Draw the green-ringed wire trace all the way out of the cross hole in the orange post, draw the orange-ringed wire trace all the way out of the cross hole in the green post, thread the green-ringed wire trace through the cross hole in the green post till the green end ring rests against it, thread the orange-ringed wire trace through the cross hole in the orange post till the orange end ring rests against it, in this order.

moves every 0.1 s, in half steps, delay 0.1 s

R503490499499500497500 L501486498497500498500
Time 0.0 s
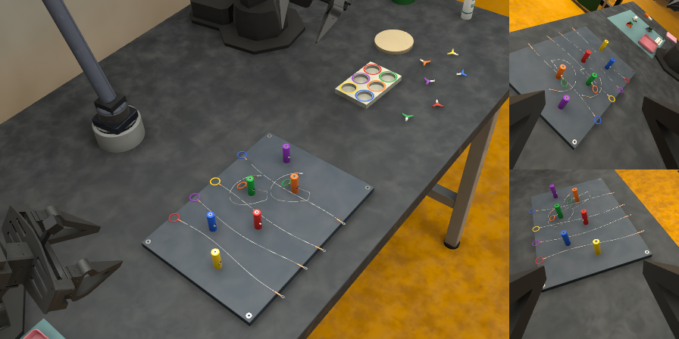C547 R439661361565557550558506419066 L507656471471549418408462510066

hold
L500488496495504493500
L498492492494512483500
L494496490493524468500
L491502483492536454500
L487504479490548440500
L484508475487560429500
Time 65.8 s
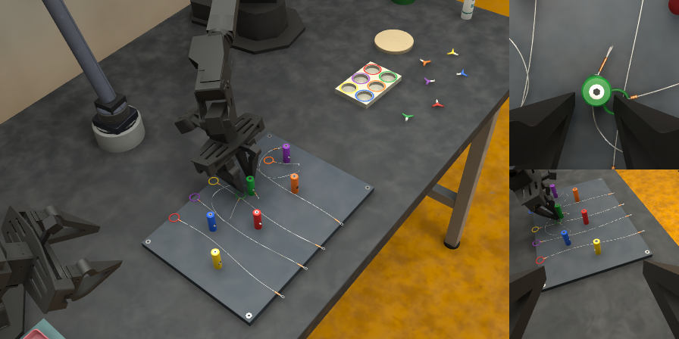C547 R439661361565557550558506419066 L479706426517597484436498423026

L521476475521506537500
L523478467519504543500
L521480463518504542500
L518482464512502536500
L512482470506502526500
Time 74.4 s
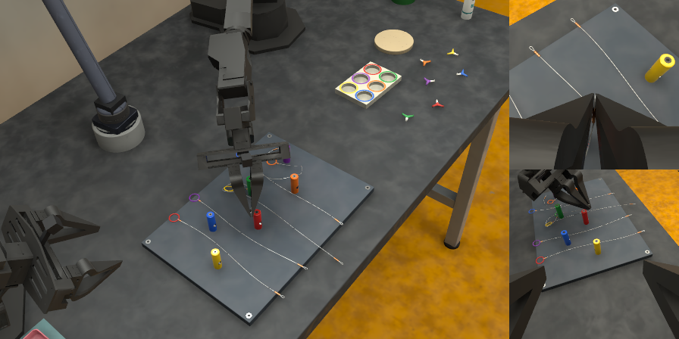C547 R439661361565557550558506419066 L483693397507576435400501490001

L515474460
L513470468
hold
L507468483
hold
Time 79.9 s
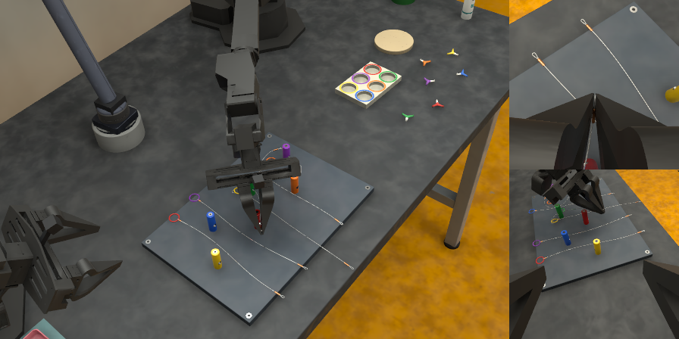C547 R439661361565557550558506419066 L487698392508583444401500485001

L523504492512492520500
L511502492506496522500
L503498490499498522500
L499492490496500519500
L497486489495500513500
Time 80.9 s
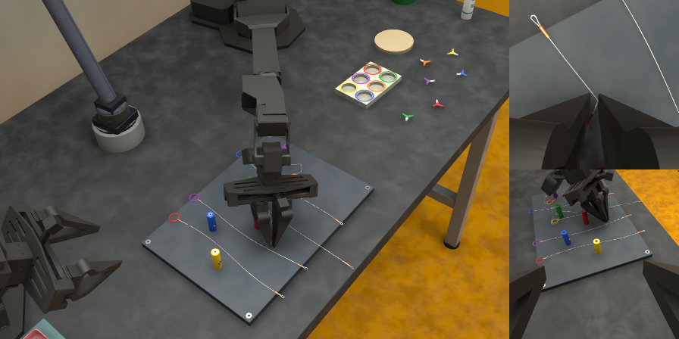C547 R439661361565557550558506419066 L490706392495590456404484478010

hold
hold
L503466490493500501500
L506450490490498506500
L506430490488494509500
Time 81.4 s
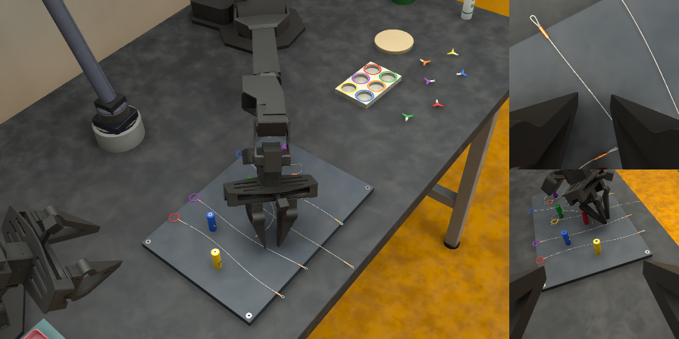C547 R439661361565557550558506419066 L490706392495590456404484478022

L507410492487490515500
L507392495485486519503
L502378501485484514500
L495380509488482505506
L489390515492480489500
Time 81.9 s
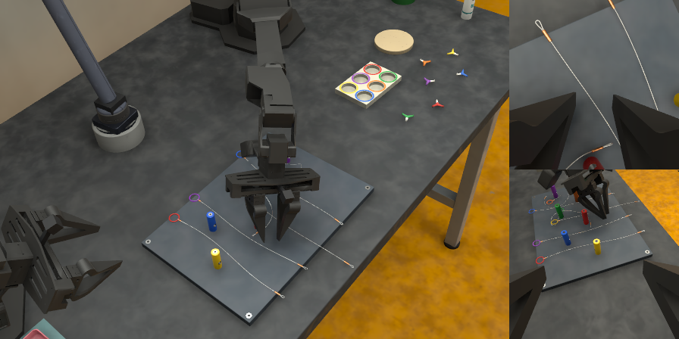C547 R439661361565557550558506419066 L490701393490588454407475473025

L482400520498478476500
L472410530502476471500
L463420541504474472503
L464428548502468480500
L465434554499462486500
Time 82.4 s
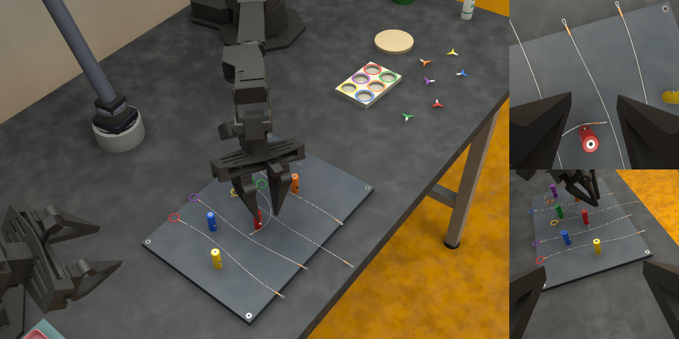C547 R439661361565557550558506419066 L488692398508591459411488456031

L465440558498458492500
L465444563496456495500
L459446564497456498500
L457450563496456500503
L456456562497454501500
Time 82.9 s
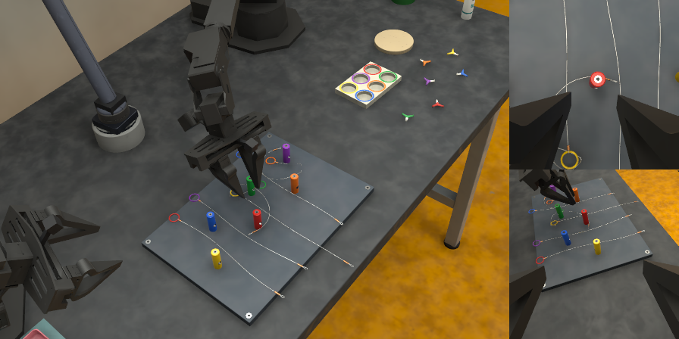C547 R439661361565557550558506419066 L481690410525592468427496431031

L457462561498456503500
L458472554499458506500
L460480546499462506500
L469486535499470506500
L475490525497478505500
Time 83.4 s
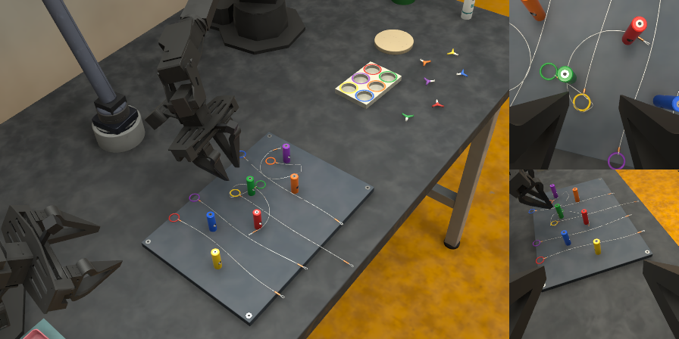C547 R439661361565557550558506419066 L473692422531593481452498412034

hold
hold
L496474500
hold
hold
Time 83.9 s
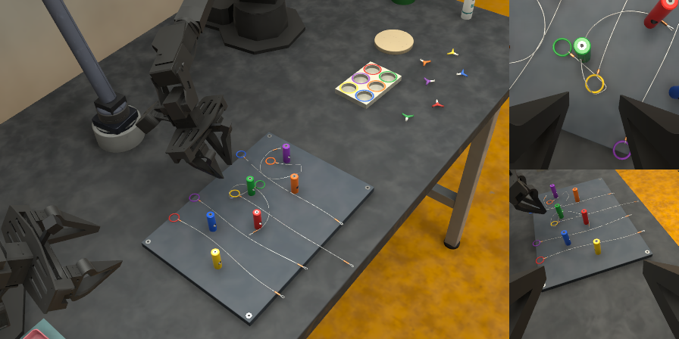C547 R439661361565557550558506419066 L470694425531594485461499408034

hold
hold
hold
hold
hold
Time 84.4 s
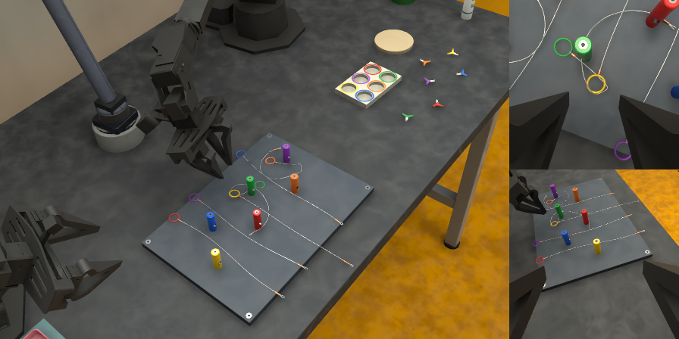C547 R439661361565557550558506419066 L470695425531594485461499408034

hold
hold
hold
hold
hold
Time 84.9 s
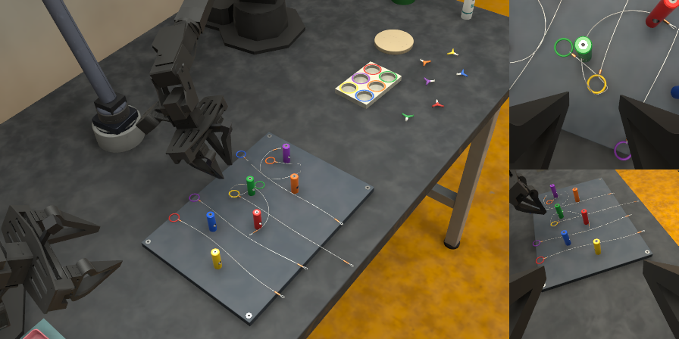C547 R439661361565557550558506419066 L470695425531594485461499408034

hold
hold
hold
hold
hold
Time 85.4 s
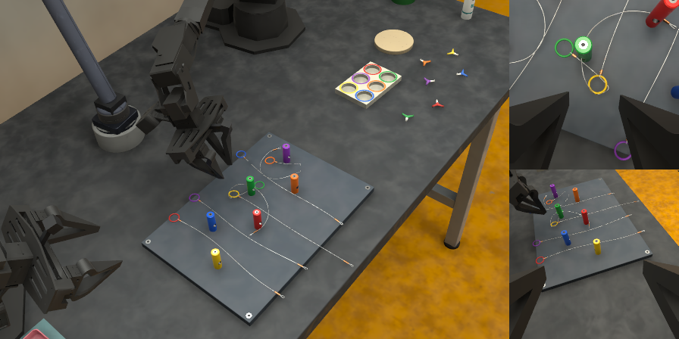C547 R439661361565557550558506419066 L470695425531594485461499408034

hold
hold
hold
hold
hold
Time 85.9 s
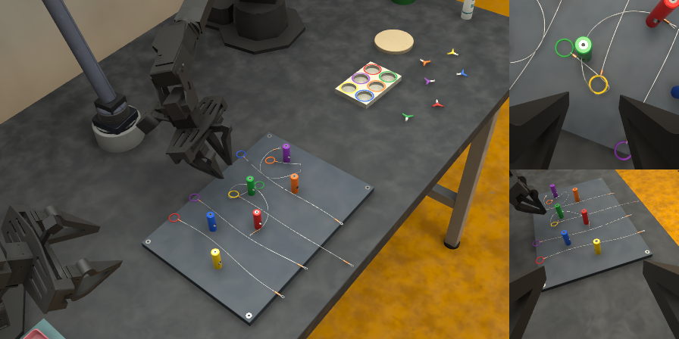C547 R439661361565557550558506419066 L470695425531594485461499408034

hold
hold
hold
hold
hold
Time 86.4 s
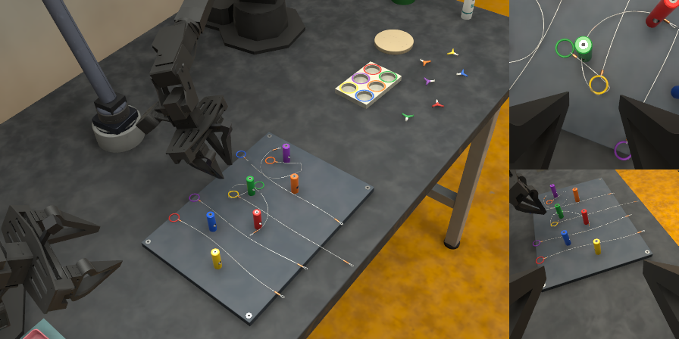C547 R439661361565557550558506419066 L470695425531594485461499408034

hold
hold
hold
hold
hold
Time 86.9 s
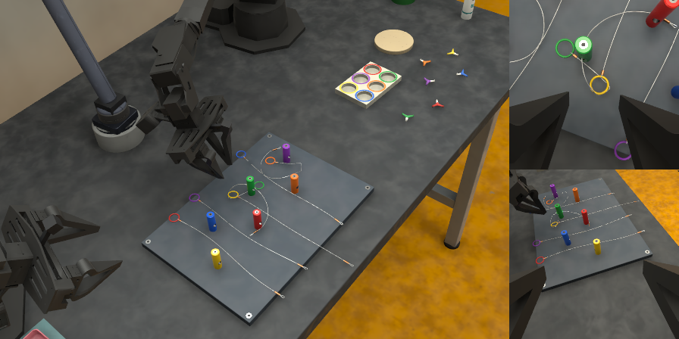C547 R439661361565557550558506419066 L470695425531594485461499408034

hold
hold
hold
hold
hold
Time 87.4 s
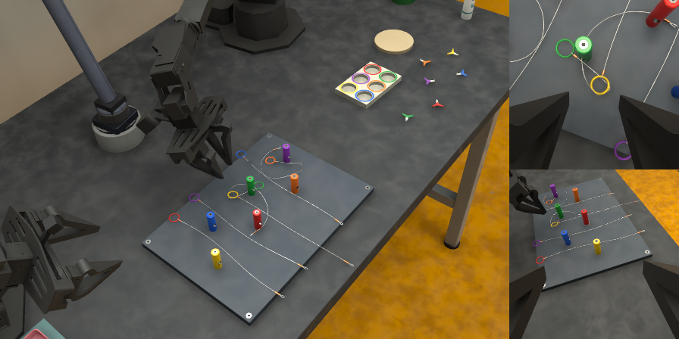C547 R439661361565557550558506419066 L470695425531594485461499408034

hold
hold
hold
hold
hold
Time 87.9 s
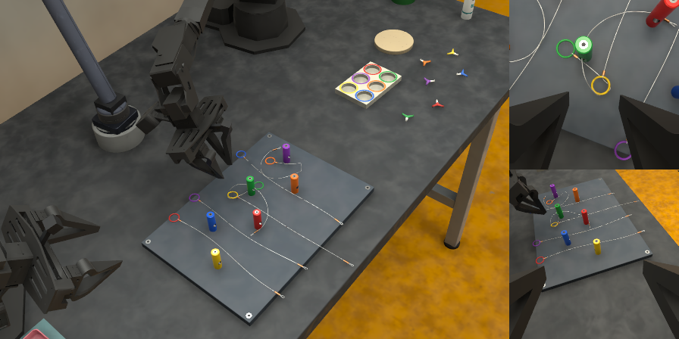C547 R439661361565557550558506419066 L470695425531594485461499408034

hold
hold
hold
hold
hold
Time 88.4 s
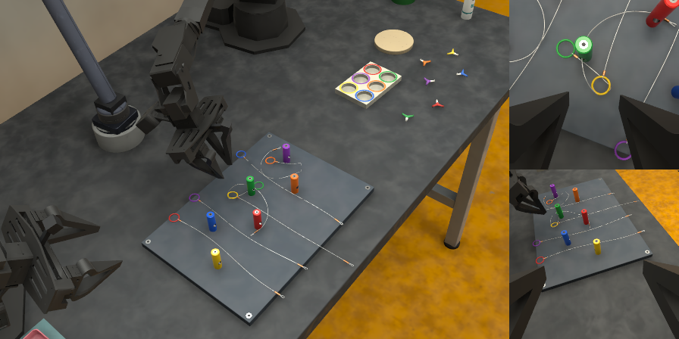C547 R439661361565557550558506419066 L470695425531594485461499408034

hold
hold
L502476485496502503495
L508486474501506503483
L515498465508510502500
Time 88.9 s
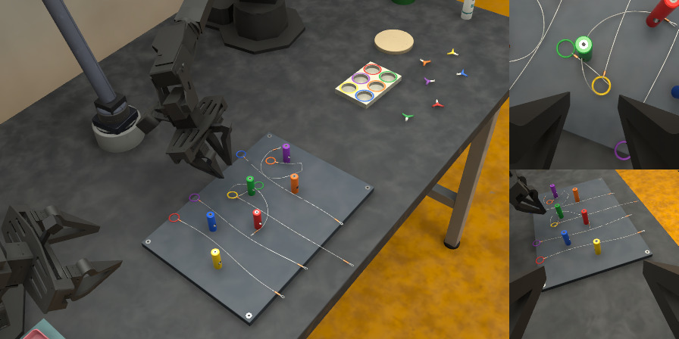C547 R439661361565557550558506419066 L470695425531594486461499408029

L524514461515510502490
L531520465518510501500
L531522469519508499500
L528520479513506498500
L521518487508502498500
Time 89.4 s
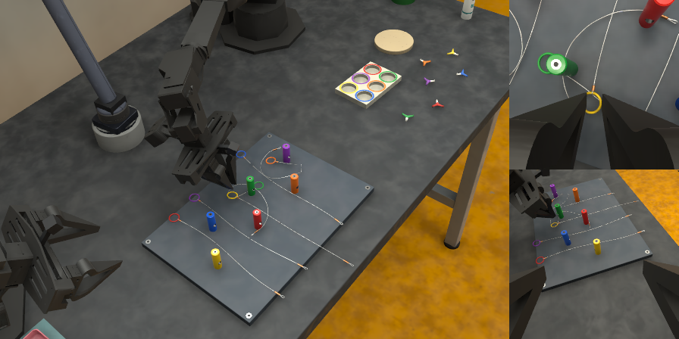C547 R439661361565557550558506419066 L473701420530595495453510412010

L514518492
L509516496499498497500
L506508497498498499500
L506504501
hold
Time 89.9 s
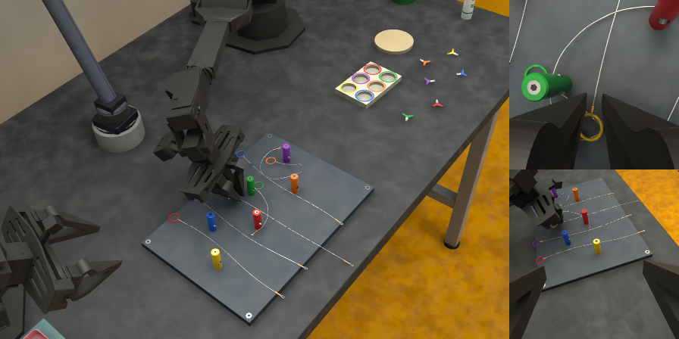C547 R439661361565557550558506419066 L476707420532595500453516413010

L504494500497498501490
hold
hold
hold
hold
